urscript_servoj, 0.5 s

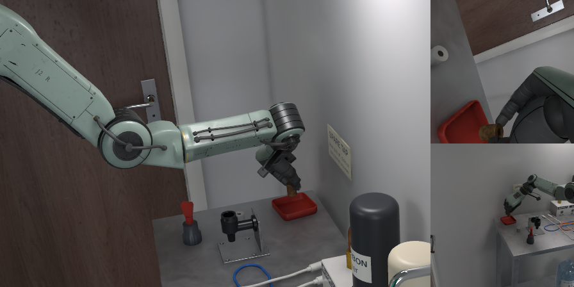R joints -17 29 58 44 -74 -119, 640 319 81, 41 23 -88, -49 87 0, 8, tips 20 37 148, 22 73 150, 8 54 76, -13 51 68. Torso joints 822. Camera 467 -1144 821, 1 92 -39, 99 -6 -12
servoj([-0.2993, 0.5015, 1.0173, 0.7660, -1.2946, -2.0827])
rq_move(238)
set_thumb([0.020, 0.037, 0.148])
set_index([0.022, 0.073, 0.150])
set_middle([0.008, 0.054, 0.076])
set_ring([-0.013, 0.051, 0.068])
set_torso([0.822])

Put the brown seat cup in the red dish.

servoj([-0.2989, 0.5105, 0.9535, 0.7797, -1.2499, -2.1261])
rq_move(255)
set_thumb([0.021, 0.041, 0.147])
set_index([0.022, 0.068, 0.149])
set_ring([-0.014, 0.052, 0.068])
